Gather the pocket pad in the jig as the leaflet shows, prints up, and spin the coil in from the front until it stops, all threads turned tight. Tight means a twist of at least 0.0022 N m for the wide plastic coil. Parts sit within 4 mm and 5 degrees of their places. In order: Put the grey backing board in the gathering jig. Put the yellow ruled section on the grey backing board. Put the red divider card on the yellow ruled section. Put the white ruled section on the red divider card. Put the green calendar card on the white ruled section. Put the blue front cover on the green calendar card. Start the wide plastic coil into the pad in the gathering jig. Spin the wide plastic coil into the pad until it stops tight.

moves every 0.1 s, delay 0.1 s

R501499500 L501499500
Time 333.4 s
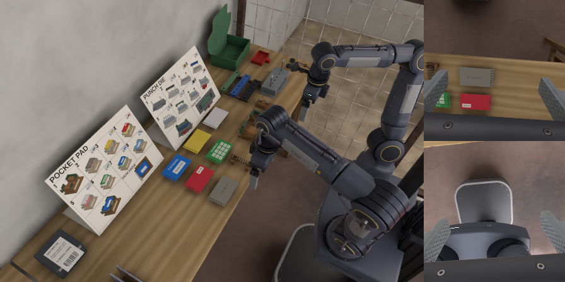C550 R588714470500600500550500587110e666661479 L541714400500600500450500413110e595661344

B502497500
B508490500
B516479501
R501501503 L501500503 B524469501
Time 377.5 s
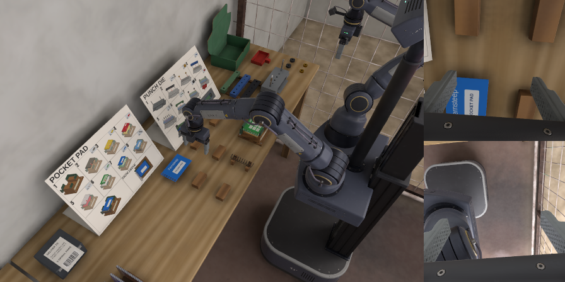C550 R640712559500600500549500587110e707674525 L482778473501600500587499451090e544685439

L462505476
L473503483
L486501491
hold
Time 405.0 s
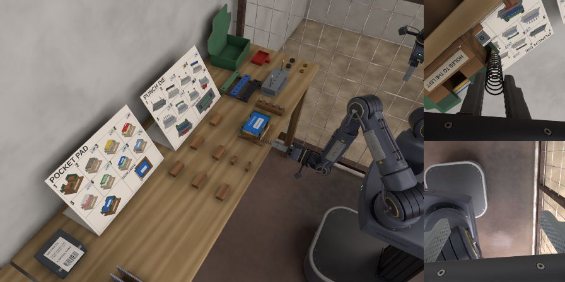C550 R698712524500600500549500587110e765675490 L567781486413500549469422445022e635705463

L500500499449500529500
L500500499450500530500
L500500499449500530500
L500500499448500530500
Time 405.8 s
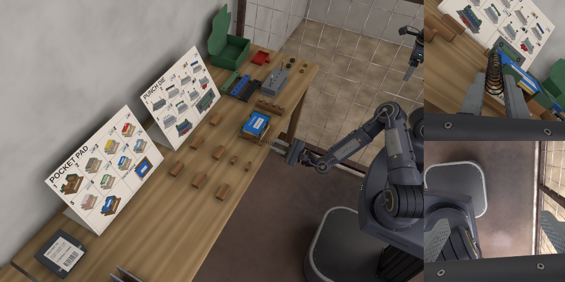C550 R698712524500600500549500587110e765675490 L566781486413500549542450575022e671727475

L500499499489500507500
hold
hold
L500500499500500500507
hold
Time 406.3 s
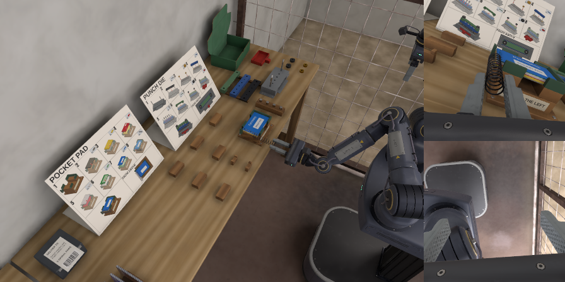C550 R698712524500600500549500587110e765675490 L566781486413500549547469583022e677733475

hold
hold
L500499499504500497500
L500499499521500487500
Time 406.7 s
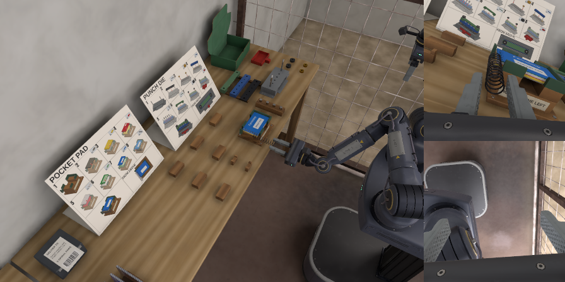C550 R698712524500600500549500587110e765675490 L566781486413500549547469583029e677733475

L500500499540500477500
L500500499550500472500
L500499499552500470500
L500498499551500470500
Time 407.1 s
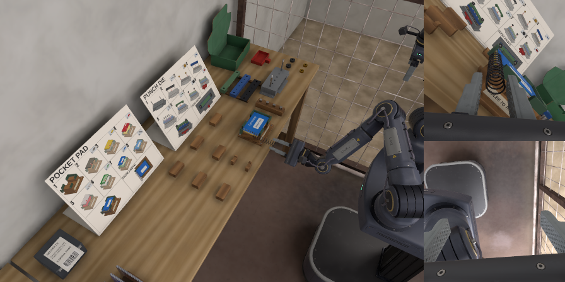C550 R698712524500600500549500587110e765675490 L566781486413500549531424556029e666722475

L500499499552500470500
L500499499551500471500
L500499499552500470500
L501499499551500470500
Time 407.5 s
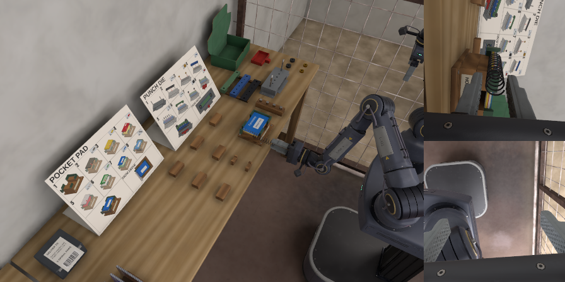C550 R698712524500600500549500587110e765675490 L566781486413500548497400495029e648710469

L500499499552500470500
L500499499551501471500
L500500499552501470500
L500500499552500470500
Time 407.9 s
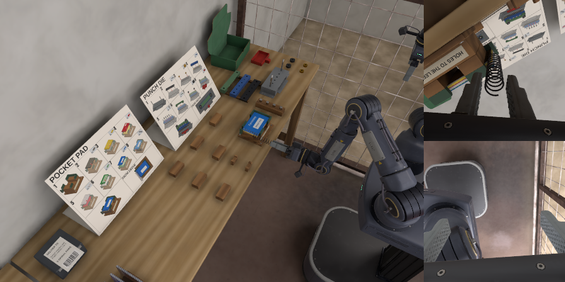C550 R698712525500600500549500587110e765675490 L566781486413500549458448425029e631703460

L500499499551500471500
L500499499551500471500
L500499498552501470500
L501499498551501470500
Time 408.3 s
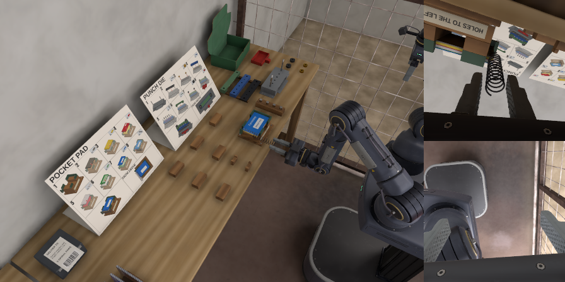C550 R698712524500600500549500587110e765675490 L566781486412500548454532417029e614703449

L501500499552500470500
L500500499552500471500
L500500499551500471500
L500499499552500470500
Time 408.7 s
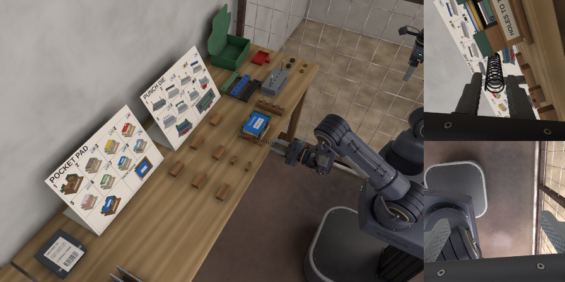C550 R698712524500600500549500587110e765675490 L566781486413500549482593467029e600707436

L501499499552500470500
L501499499551501471500
L501500499552501471500e479527470
L501500499552500471500
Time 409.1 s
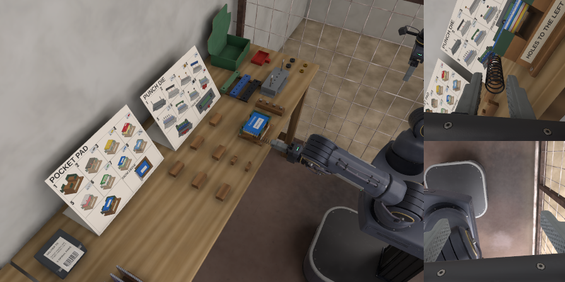C550 R698712524500600500549500587110e765675490 L566781486412501548518593532029e589717422

L501499499552500470500
L500499499552500470500
L500499499551500471500
L501500499551500471500e492540471
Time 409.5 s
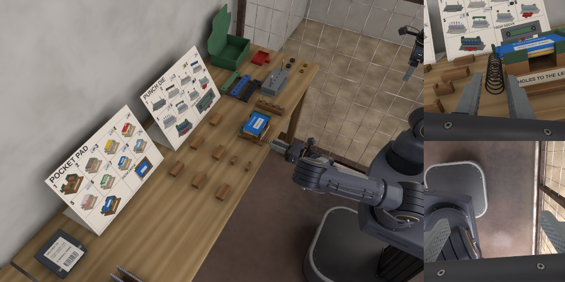C550 R698712524500600500549500587110e765675490 L566781486413501549548521585029e582731409

L501500499549500472491
L501499499530501483500
L501499499512501494500
L501499500
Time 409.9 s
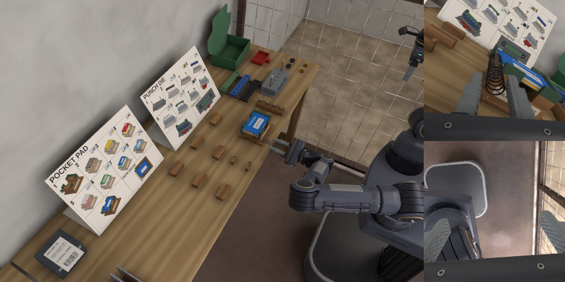C550 R698712524500600500549500587110e765675490 L566781486413501549542451576029e580746398

hold
hold
L501499499496500502500
L500499499479500512500
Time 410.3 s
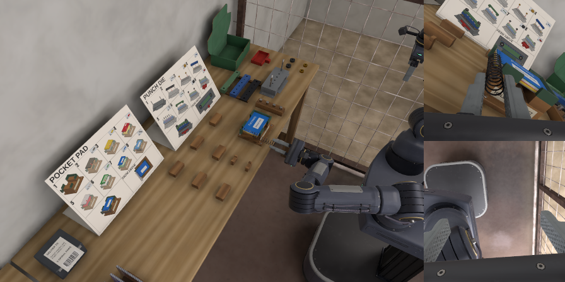C550 R698712524500600500549500587110e765675490 L566781486413500549542449575021e580746398

L500500500460500523500e503465524
L500500500450500529500
L500499500449500529500
L500499500449500530500e514460534
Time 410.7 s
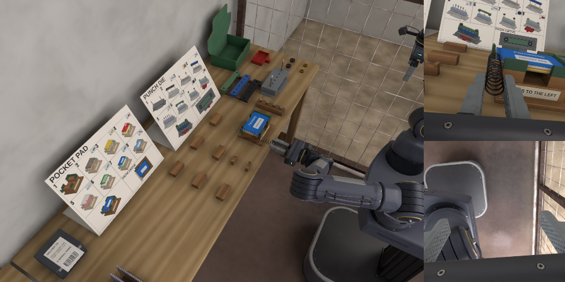C550 R698712524500600500549500587110e765675490 L566781486413500549549492587021e581734406

L500499500449500530500
L500499500449500529500
L500499499449500529500
L500499499448500530500
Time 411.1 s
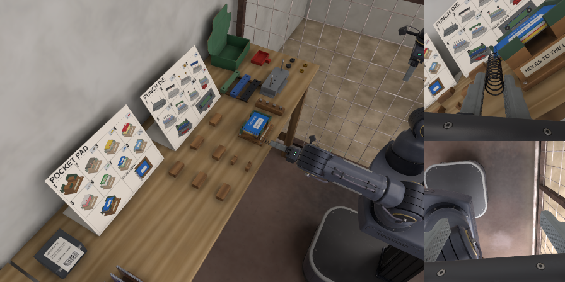C550 R698712524500600500549500587110e765675490 L566781487413500549531577555021e587719420

L500500500449500530500
L500500500449500529500
L500499499449500529500e530481532
L500499499448500530500
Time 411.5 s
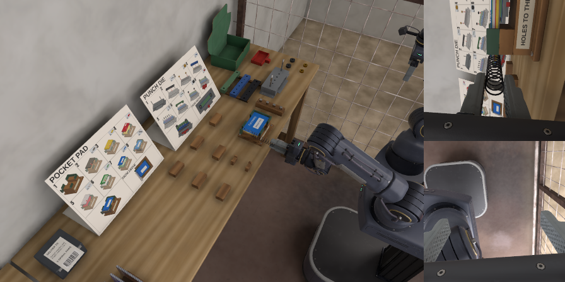C550 R698712524500600500549500587110e765675490 L565781487413500549492598485021e597709433

L500499500449500530500
L500500500449500529500
L500499499448500530500
L500499499449500529500
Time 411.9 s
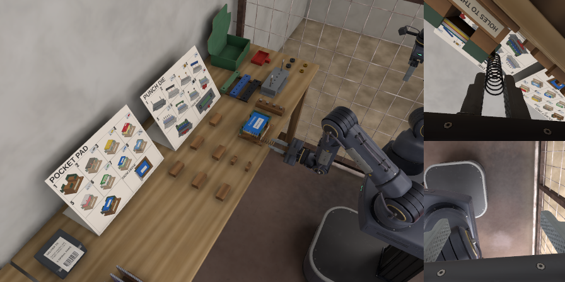C550 R698712524500600500549500587110e765675490 L565781487413500549460559429021e610704446

L500500499449500530500
L500500500449500530500
L500500500448500530500
L500499499449500529500
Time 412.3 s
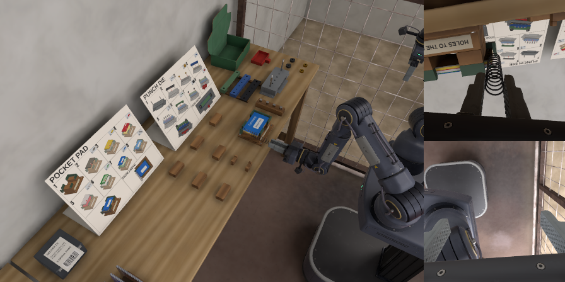C550 R698712524500600500549500587110e765675490 L565781487413500549452476415021e625703458

L500499499448500530500
L500500499449500530500e547517523
L500500499448500530500
L500500499449500530500
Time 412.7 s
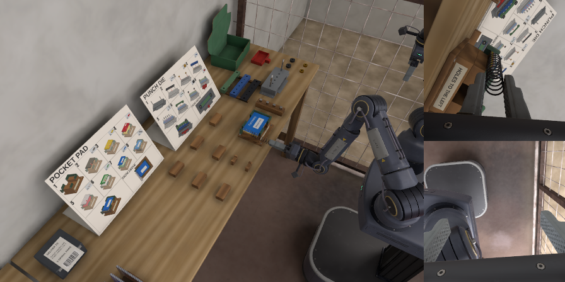C550 R698712524500600500549500587110e765675490 L564781487413500549483406470021e643708467

L500500499449500530500
L500500499449500529500
L500500499448500530500
L500500499448500530500
